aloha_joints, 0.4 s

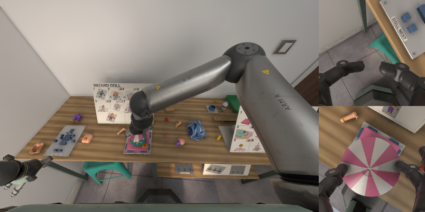R joints 106 1 -105 114 -64 -16 -101, 438 120 173, 35 25 -90, 55 -83 -2, 76, tips 0 -48 146, 23 78 145, 0 45 147, -23 78 145. L joints 103 122 -119 127 -62 -39 -129, 275 598 72, 26 36 -89, 82 -58 1, 20, tips 0 20 129, 23 -103 129, 0 -18 130, -23 -103 129. Torso joints 749. Base. Head 0 46. Camera 133 3 676, 69 0 -72, 0 -100 0
[1.793, 2.136, -2.084, 2.219, -1.077, -0.675, -2.246, 0.16, 0.000, 0.020, 0.129, 0.023, -0.103, 0.129, 0.000, -0.018, 0.130, -0.023, -0.103, 0.129, 1.848, 0.022, -1.836, 1.997, -1.121, -0.283, -1.766, 0.60, 0.000, -0.048, 0.146, 0.023, 0.078, 0.145, 0.000, 0.045, 0.147, -0.023, 0.078, 0.145, 0.749, 0.000, 0.000, 0.000, 0.000, 0.802]

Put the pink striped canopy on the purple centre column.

[1.793, 2.138, -2.084, 2.220, -1.077, -0.675, -2.246, 0.16, 0.000, 0.021, 0.129, 0.023, -0.102, 0.130, 0.000, -0.018, 0.130, -0.023, -0.103, 0.129, 1.805, 0.002, -1.866, 1.900, -1.074, -0.290, -1.847, 0.48, 0.000, -0.017, 0.140, 0.023, 0.079, 0.144, 0.000, 0.001, 0.135, -0.023, 0.077, 0.146, 0.749, 0.000, 0.000, 0.000, 0.000, 0.802]
